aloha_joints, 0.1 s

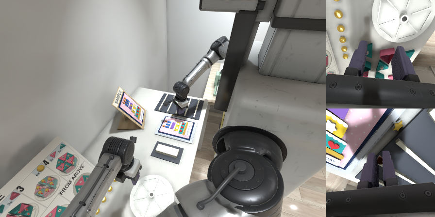R joints 63 70 -106 120 58 -60 6, 336 -353 51, 0 0 -100, 80 -59 0, 11. L joints 71 52 -92 133 69 -85 -4, 354 193 184, 0 0 -100, -100 -6 0, 44. Torso joints 587. Base. Camera 111 383 763, 32 -67 -67, -92 -40 -4
[1.235, 0.904, -1.613, 2.321, 1.209, -1.491, -0.073, 0.47, 1.097, 1.223, -1.853, 2.087, 1.010, -1.054, 0.108, 0.11, 0.587, 0.000, 0.000, 0.000]

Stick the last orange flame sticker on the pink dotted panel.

[1.234, 0.905, -1.614, 2.321, 1.208, -1.490, -0.073, 0.47, 1.074, 1.073, -1.776, 2.044, 1.028, -1.141, 0.611, 0.00, 0.588, 0.000, 0.000, 0.000]
